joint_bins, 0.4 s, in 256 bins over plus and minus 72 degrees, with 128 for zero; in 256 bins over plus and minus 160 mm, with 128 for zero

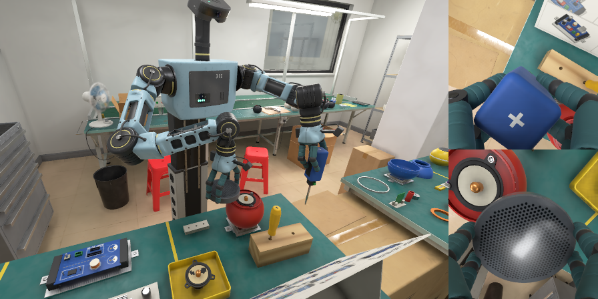R joints 45 35 -53 112 58 -109 127, 423 -137 185, -1 -1 -100, 38 -93 0, 100, tips 20 -57 131, 19 60 131, -19 60 131, -19 -58 132. L joints 76 23 -69 83 59 -98 155, 579 109 278, 26 8 -96, 21 -98 -3, 29, tips 20 21 129, 19 -24 131, -19 -15 129, -19 12 127. Torso joints 914. Base. Camera 897 -499 614, -72 54 -43, 58 81 4

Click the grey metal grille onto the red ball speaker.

141 110 114 107 128 135 138 195 128 128 128 129 128 128 129 128 128 129 128 128 128 128 128 128 128 128 128 34 128 128 128 128 128 128 128 128 128 128 128 128 128 128 128 128
